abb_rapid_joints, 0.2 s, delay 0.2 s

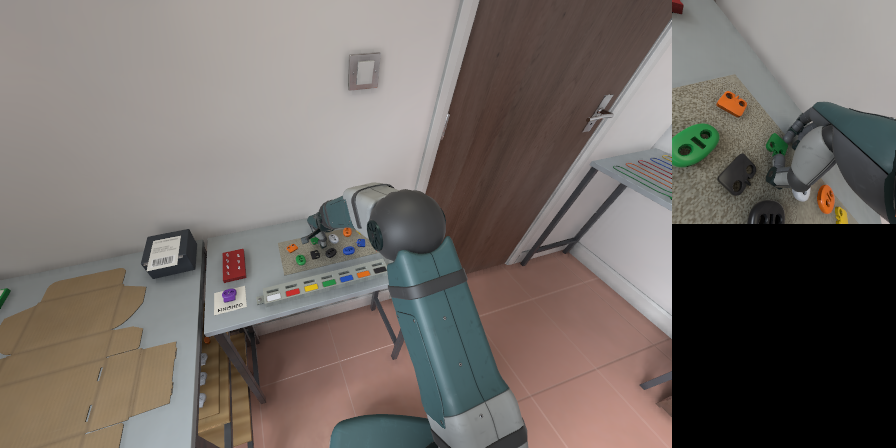R joints -28 45 89 10 -6, 639 319 0, 3 -5 -100, 84 54 0, 12, tips 17 27 107, 17 64 108, 6 43 74. Torso joints 507. Base. Head 7 44. Camera 21 183 683, 71 9 -69, 12 -99 0
MoveAbsJ [-27.8,44.6,88.8,9.6,-5.8], vmax, fine, tool0;
g_MoveTo 12.2;
Set_thumb [17.3,26.6,106.7];
Set_index [17.5,64.1,108.5];
Set_middle [6.0,43.4,74.0];
Set_torso [507.2];
Set_base [0.0,0.0,0.0];
Set_head [7.1,43.9];

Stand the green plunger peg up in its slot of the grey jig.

MoveAbsJ [-28.4,44.5,89.4,8.0,-12.3], vmax, fine, tool0;
g_MoveTo 8.1;
Set_thumb [17.3,28.8,105.4];
Set_index [17.8,60.0,106.9];
Set_middle [6.0,43.5,69.4];
